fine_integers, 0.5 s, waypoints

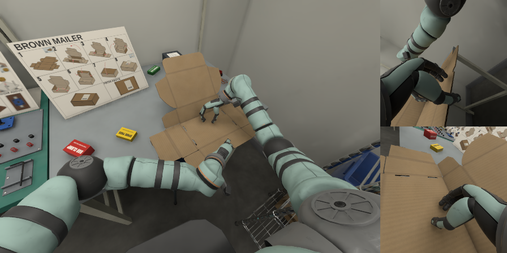R 532 -307 818, -30 15 -94, 57 82 -5, 29, tips 13 18 104, 18 61 105, 3 58 104. L 363 -288 817, 40 -33 -86, -41 77 -49, 43, tips 17 -9 105, 18 -64 106, 4 -64 105. Base. Head -22 40. Camera 172 -34 1296, 57 -29 -77, -37 -93 7
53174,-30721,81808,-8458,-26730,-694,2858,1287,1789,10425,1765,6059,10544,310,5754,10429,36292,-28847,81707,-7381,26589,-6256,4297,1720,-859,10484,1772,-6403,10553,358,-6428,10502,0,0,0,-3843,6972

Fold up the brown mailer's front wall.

53105,-30662,81025,-8491,-26607,-589,3921,1296,1793,10427,1724,6072,10496,304,7883,10845,40488,-27875,86344,-11910,27217,-6254,1838,1184,-1710,10428,1792,-6045,10522,359,-6097,10536,12,5,-1,-3852,6971
